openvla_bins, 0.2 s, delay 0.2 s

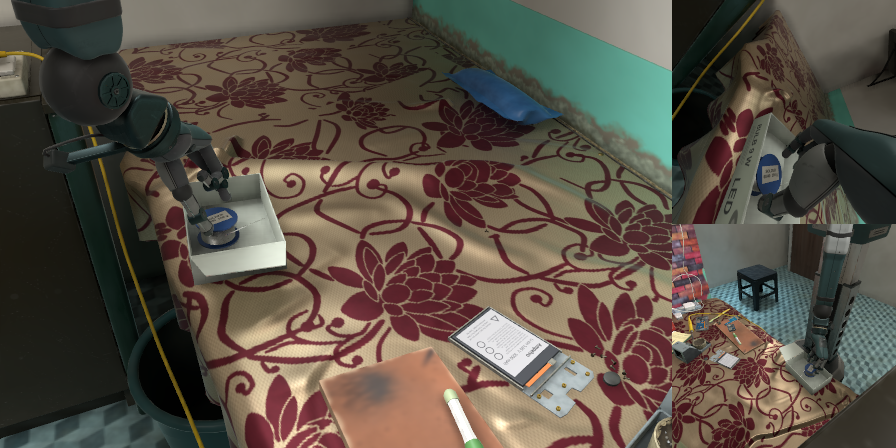R -152 -21 695, 34 80 50, 12 -56 82, 40, tips 15 9 124, 15 84 126, 6 44 73. Camera 424, 1 -83 -56

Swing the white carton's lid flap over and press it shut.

130 129 116 136 141 153 103 128 128 128 128 128 128 128 128 128
